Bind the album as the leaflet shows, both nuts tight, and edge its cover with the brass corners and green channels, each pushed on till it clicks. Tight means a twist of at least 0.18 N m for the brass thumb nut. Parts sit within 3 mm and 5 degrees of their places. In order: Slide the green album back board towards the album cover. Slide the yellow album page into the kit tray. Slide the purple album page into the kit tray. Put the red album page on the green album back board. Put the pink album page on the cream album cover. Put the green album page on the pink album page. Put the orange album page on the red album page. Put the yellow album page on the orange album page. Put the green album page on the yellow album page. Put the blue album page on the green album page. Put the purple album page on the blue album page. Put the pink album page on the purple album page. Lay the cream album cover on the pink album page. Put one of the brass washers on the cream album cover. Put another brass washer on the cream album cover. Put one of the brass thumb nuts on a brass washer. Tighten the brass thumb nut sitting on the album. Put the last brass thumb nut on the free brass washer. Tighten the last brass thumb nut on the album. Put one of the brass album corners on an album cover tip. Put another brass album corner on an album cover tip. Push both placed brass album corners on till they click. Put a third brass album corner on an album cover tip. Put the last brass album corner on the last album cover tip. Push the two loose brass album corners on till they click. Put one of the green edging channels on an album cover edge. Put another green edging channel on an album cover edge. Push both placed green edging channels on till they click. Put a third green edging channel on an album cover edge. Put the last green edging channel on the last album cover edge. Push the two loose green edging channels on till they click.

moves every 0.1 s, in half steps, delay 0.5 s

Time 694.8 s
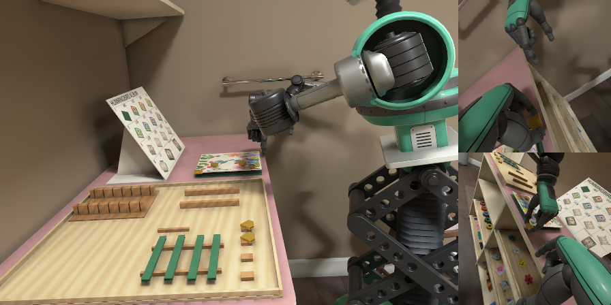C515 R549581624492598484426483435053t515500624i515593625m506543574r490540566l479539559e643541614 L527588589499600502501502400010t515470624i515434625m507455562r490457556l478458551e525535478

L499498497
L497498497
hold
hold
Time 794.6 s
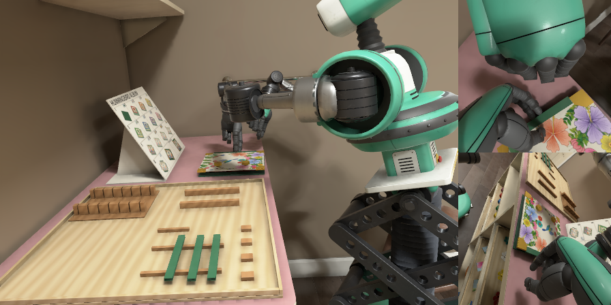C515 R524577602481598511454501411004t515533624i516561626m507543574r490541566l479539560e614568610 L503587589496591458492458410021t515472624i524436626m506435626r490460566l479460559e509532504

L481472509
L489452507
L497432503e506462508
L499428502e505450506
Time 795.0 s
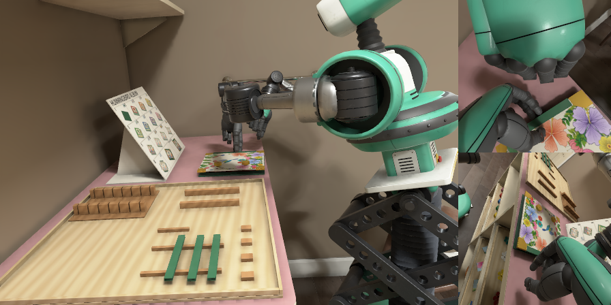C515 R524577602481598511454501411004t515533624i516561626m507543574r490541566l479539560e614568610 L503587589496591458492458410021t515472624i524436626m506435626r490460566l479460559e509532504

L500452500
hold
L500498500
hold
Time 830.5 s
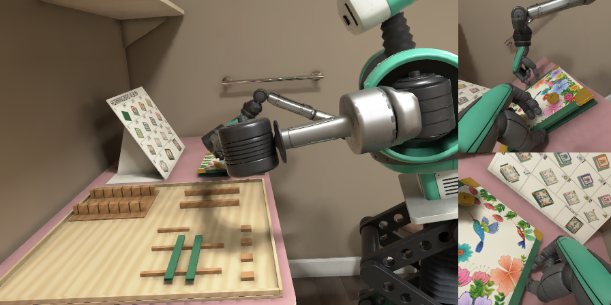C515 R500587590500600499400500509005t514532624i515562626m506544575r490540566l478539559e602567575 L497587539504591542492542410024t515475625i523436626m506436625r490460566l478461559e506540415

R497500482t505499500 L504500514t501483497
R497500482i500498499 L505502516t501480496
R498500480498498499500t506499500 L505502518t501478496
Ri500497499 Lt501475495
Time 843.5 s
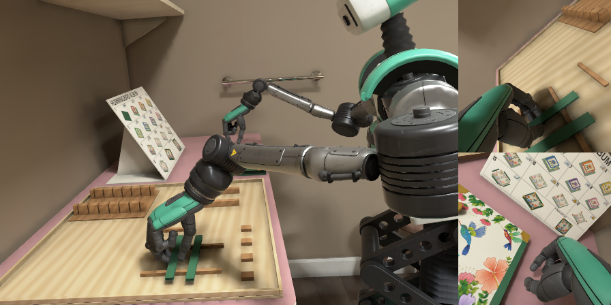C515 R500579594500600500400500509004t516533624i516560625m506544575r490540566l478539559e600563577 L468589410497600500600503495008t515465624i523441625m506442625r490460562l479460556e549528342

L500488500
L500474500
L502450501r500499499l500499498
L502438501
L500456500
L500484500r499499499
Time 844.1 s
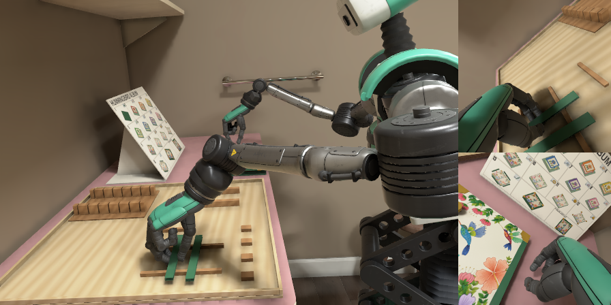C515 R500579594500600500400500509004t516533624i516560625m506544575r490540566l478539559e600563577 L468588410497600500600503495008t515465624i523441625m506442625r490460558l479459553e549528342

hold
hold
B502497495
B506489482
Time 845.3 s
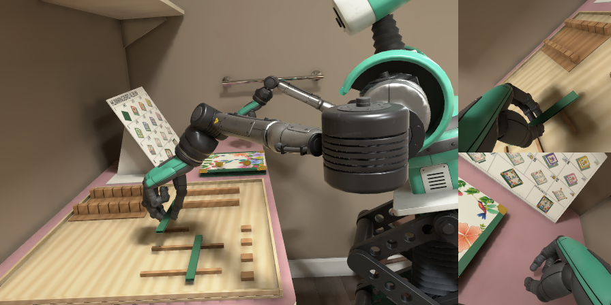C515 R519579623500600500403500523004t516533624i516560625m506544575r490540566l478539559e615563592 L461578446497600500598503481008t515465624i523441625m506442625r490458556l478458551e532527366

hold
hold
Lt501479491i498511496r500499499
hold
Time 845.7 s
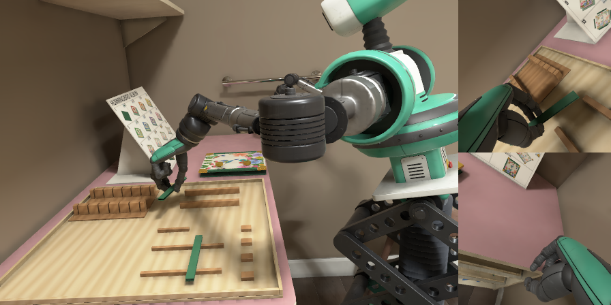C515 R538580646500600499406500534004t516533624i516560625m506544575r490540566l478539559e630563603 L460577477497600500595503470008t515465624i523441625m506442625r490458556l478458551e520527389

hold
hold
R506494454494498494500
R514492410487496488500
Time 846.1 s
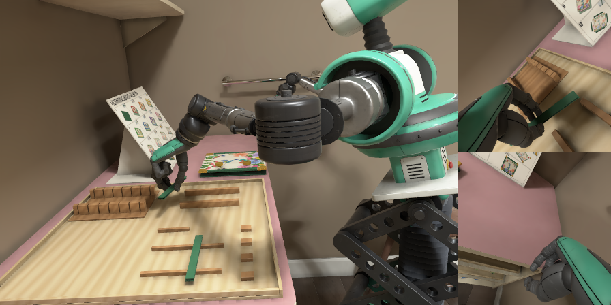C515 R538579645500600500406500535004t516533624i516560625m506544575r490540566l478539559e630563603 L460578476497600501595503469008t515465624i523441625m506442625r490458556l478458551e520527389

R517490392486494483500
R516490390486494483500
R516492390485494483500
R516494390482494484500 L495498494
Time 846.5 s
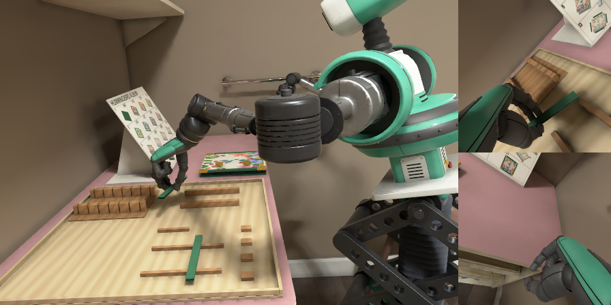C515 R538579644501600499406501535004t516533624i516560625m506544575r490540566l478539559e630563603 L460578476497600501595503469008t515465624i523441625m506441625r490457556l478458551e520527389

R517494392482494484500 L476490463
R516496390485494483500e496488507 L457480430500502500500
R516496390485494483500e501470517 L456474425497508497500
R518498390485494483500e497470516 L469476444494516494500
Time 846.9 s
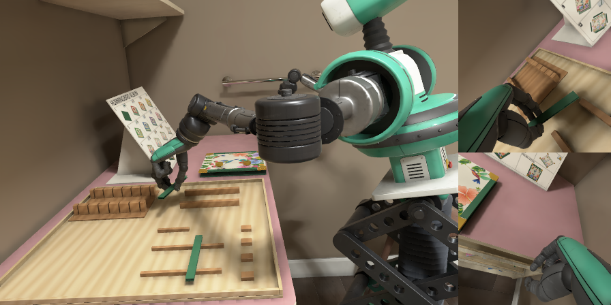C515 R542577618513598489406516529004t516533624i516560625m506544575r490540566l478539559e632564602 L460578476497600501595503469008t515465624i523441625m506441625r490457556l478458551e520527389

R517500392482496484500e488480511 L495486488488524490500
R515502392482496484500e482484509 L521492526487530489500
R515504392482494484500e476486509 L536498547485534489500
R518504390484494484500e469492505 L537498549485534487500
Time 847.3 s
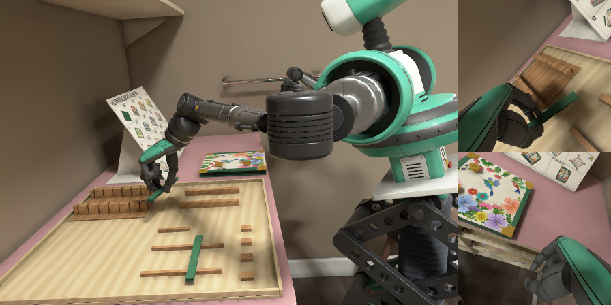C515 R545576598524595480407528524004t516533624i516560625m506544575r490540566l478539559e631564602 L453575466497600500595503468008t515465624i523441625m506441625r490457556l478458551e524525386

R518504390484494484500e462498501 L537500547485534487500
R516504390484496484500e456502494 L536498545487534488500
R516504390484496484500e451510489 L538498546489534488500
R515506392484494484500e449506490 L537496547489534488500
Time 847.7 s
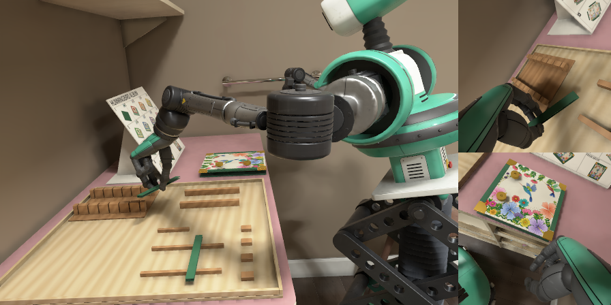C515 R549576571537588470411542515004t516533624i516560625m506544575r490540566l478539559e627559605 L455572467504599490585491448008t515465624i523441625m506441625r490457556l478458551e522525387

R515506392484494484500e444512485 L538498546488536490500
R514506395484496484500e443522474 L536498545490536491500
R512504416487496488500 L536498545493536489500
R510502440492498491500 L536496545493536489500
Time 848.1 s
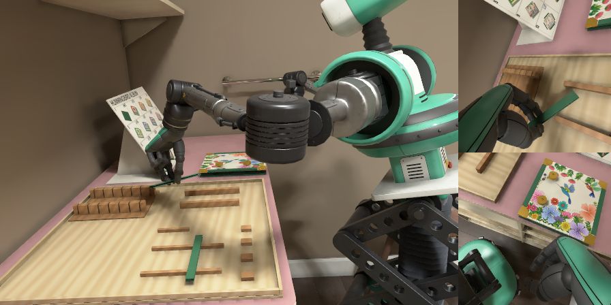C515 R552576550546581463415552508004t516533624i516560625m506544575r490540566l478539559e621559605 L463572475509597480571479432008t515465624i523441625m506441625r490457556l478458551e517527392

R505502470495498496500 L537496543492536491500
L537496543492536491500
R500500500 L535498542495536490500
L535498542495536490500
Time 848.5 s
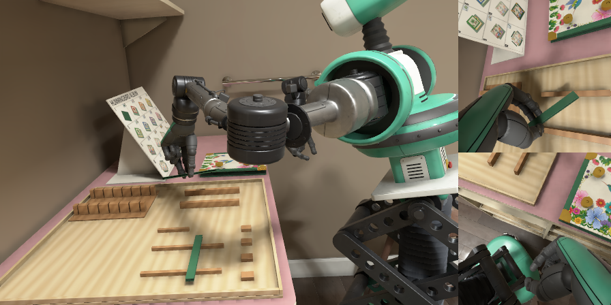C515 R556577526558569457422563497004t516533624i516560625m506544575r490540566l478539559e607563600 L472572486509594469546468417008t515465624i523441625m506441625r490457556l478458551e508529401

L537498543497538491500
L537498543497538491500e479500546
L535500541497538491500e482498545
L535498541499536491500
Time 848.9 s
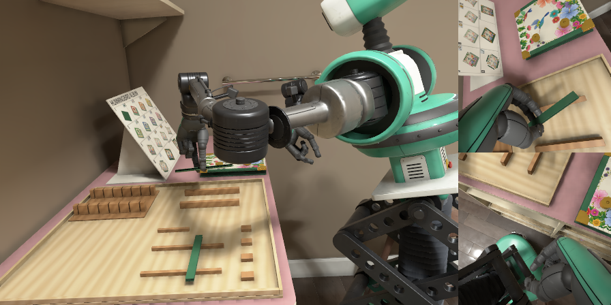C515 R557578522559567456423564495004t516533624i516560625m506544575r490540566l478539559e605564598 L479571495506592461519461410008t515465624i523441625m506441625r490457556l478458551e502531411

L537500541499536491500
L535498541499536491500
L535500541500538492500
L535500541502538492500
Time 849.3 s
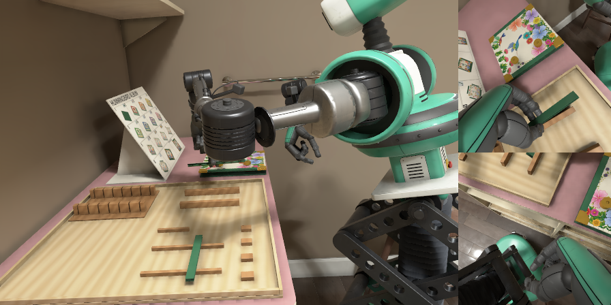C515 R557578522559567456423564495004t516533624i516560625m506544575r490540566l478539559e605564598 L486571502502591458494458409008t515465624i523441625m506441625r490457556l478458551e498532418

L536500539501538490500
L535500541501536490500
L535502541503536490500t501480493
L535502541502536492500e496502547
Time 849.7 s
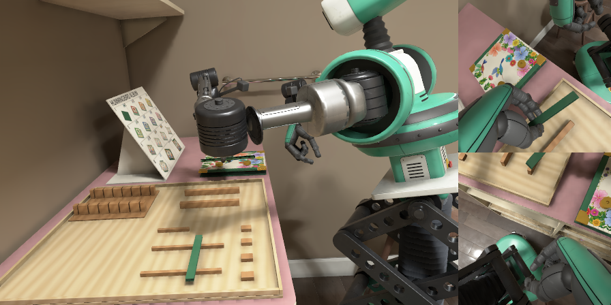C515 R557578522559567456423564495004t516533624i516560625m506544575r490540566l478539559e605564598 L494571511496590457467458415008t515465624i523441625m506441625r490457556l478458551e495532429

L536502539505536491500
L536502539505538491500
L534504538506538489500
L534504540506536489500
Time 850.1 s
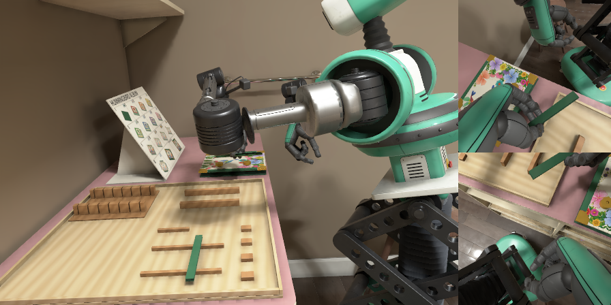C515 R557578522559567456423564495004t516533624i516560625m506544575r490540566l478539559e605564598 L502571521490591461439463430008t515465624i523441625m506441625r490457556l478458551e493535443

L535504541506536489500
L535506541507536492500
L536508539507536490500
L536508539508536488500
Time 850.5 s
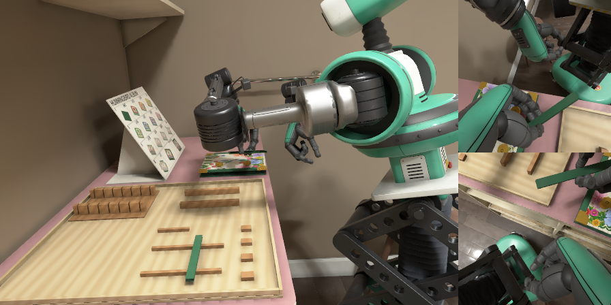C515 R557578522559567456423564495004t516533624i516560625m506544575r490540566l478539559e605564598 L510572530486593467420470448009t514465624i523441625m506442625r490457556l478458551e493536454

L534508538508536488500e516504549
L534508540509536490500
L534508540510534488500
L535510541511534487500e520496548
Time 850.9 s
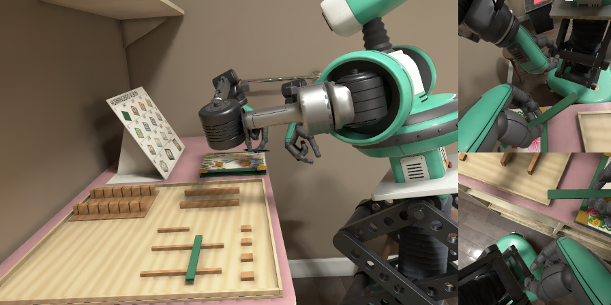C515 R557578522559567456423564495004t516533624i516560625m506544575r490540566l478539559e605564598 L517573537486595474408477468009t514465624i523441625m506442625r490457556l478458551e495538462

L534510540511534487500e519486546
L534510540510534488500e523492547
L534512540512534487500e527504548
L534514540512534487500e529498547
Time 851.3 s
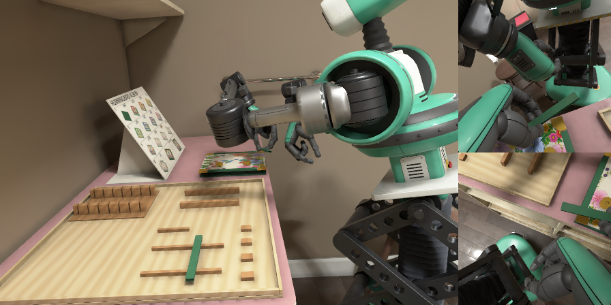C515 R557578522559567456423564495004t516533624i516560625m506544575r490540566l478539559e605564598 L525575547489598484401488496009t514465624i523441625m506442625r490457556l478458551e500540476

L530524537510530488500e529494543
L525534529509524490500e527502536
L514534517506514494500e517512520
L505528506
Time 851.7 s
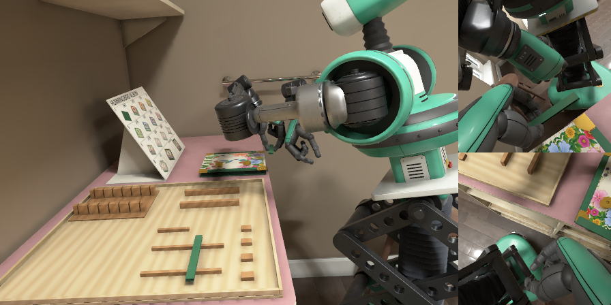C515 R557578522559567456423564495004t516533624i516560625m506544575r490540566l478539559e605564598 L533578556496600494402498521009t514465624i523441625m506442625r490457556l478458551e505539486

L500518500t502479492i499511496
hold
hold
hold
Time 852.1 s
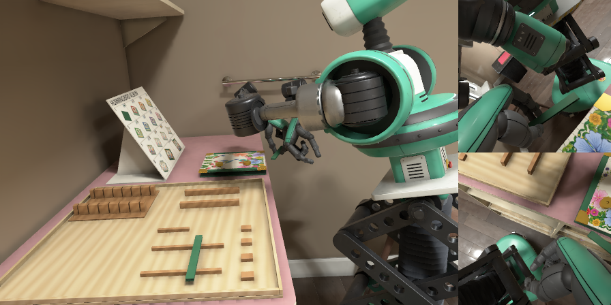C515 R557578522559567456423564495004t516533624i516560625m506544575r490540566l478539559e605564598 L539584563503600500408503538009t514465624i523441625m506442625r490457556l478458551e510539493

hold
hold
hold
hold
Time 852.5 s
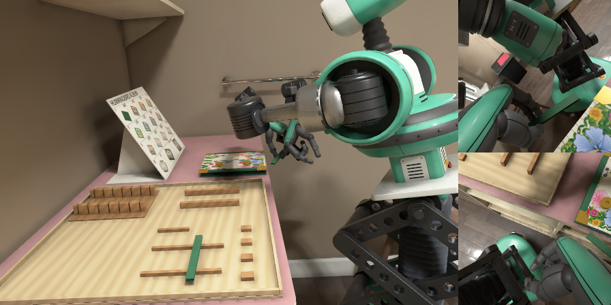C515 R557578522559567456423564495004t516533624i516560625m506544575r490540566l478539559e605564598 L539587563503600500408503538008t514465624i523441625m506442625r490457556l478458551e510540493

L494502498
L487504496
L485504495
L487504496
L493502496
L497500497
hold
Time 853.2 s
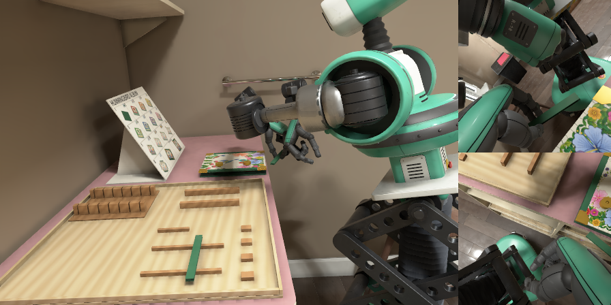C515 R557578522559567456423564495004t516533624i516560625m506544575r490540566l478539559e605564598 L537587562503600500408503538008t514465624i524442625m506442625r490457556l478458551e510540492

Lt503478492
hold
hold
L502498501
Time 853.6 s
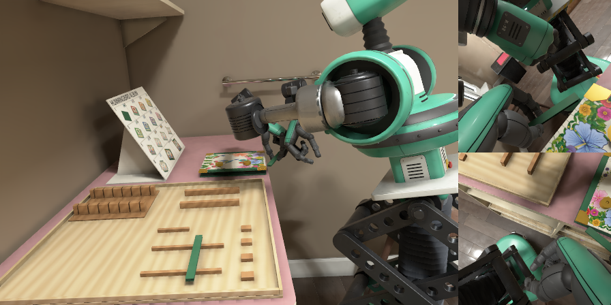C515 R557578522559567456423564495004t516533624i516560625m506544575r490540566l478539559e605564598 L535588561503600500407503538008t514465624i524442625m506442625r490457556l478458551e510541492

L501498503
hold
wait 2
L501500498
L501502498
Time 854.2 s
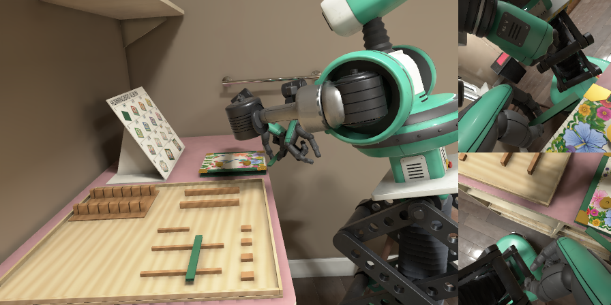C515 R557578522559567456423564495004t516533624i516560625m506544575r490540566l478539559e605564598 L535588562503600500408503538008t515465624i524441625m506442625r490457556l478458551e510541492

hold
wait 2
L499498502
L497498501
L496500501
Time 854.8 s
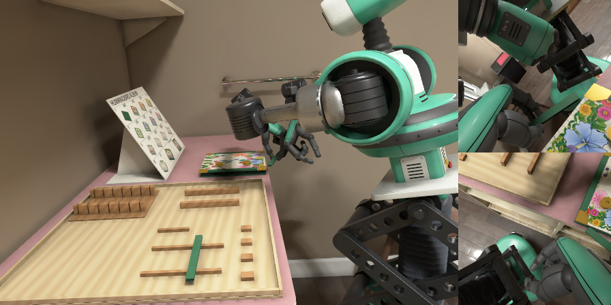C515 R557578522559567456423564495004t516533624i516560625m506544575r490540566l478539559e605564598 L535588562503600500408503538008t515465624i524441625m506442625r490457556l478458551e510541492

L494500498
L496500499
L496498499
hold
hold
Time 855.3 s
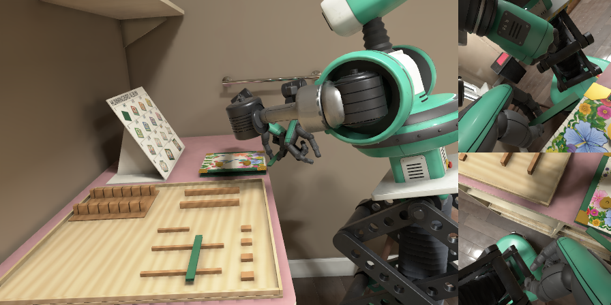C515 R557578522559567456423564495004t516533624i516560625m506544575r490540566l478539559e605564598 L535588562503600500408503538008t515465624i524441625m506442625r490457556l478458551e510541492

L500500500
hold
Lt503481493i498510496m500509496
Lt503485495i499508497m500507497
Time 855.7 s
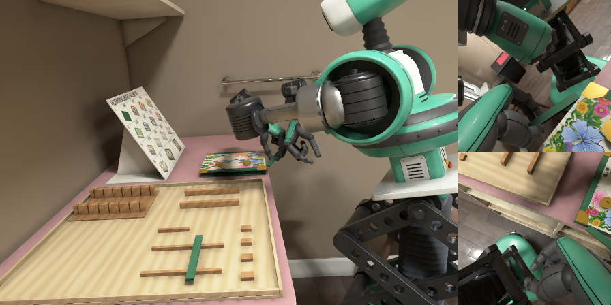C515 R557578522559567456423564495004t516533624i516560625m506544575r490540566l478539559e605564598 L534588562503600500408503538008t515465624i524441625m506442625r490457556l478458551e510541492

Lt502488496i499507498m500506498
Lt502490497i499506498m500505499
Lt501491497i499505498m500504498
Lt501492498i499505498m499504498
Lt501493498i499504498
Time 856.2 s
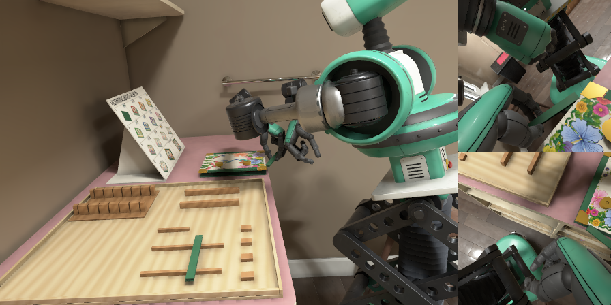C515 R557578522559567456423564495004t516533624i516560625m506544575r490540566l478539559e605564598 L534588562503600500407503538009t515465624i523441625m506442625r490457556l478458551e510541492

Li499503499m499503499r500500501
Lt501493498l500500501
L498498499
L496498499t500494498r500500501
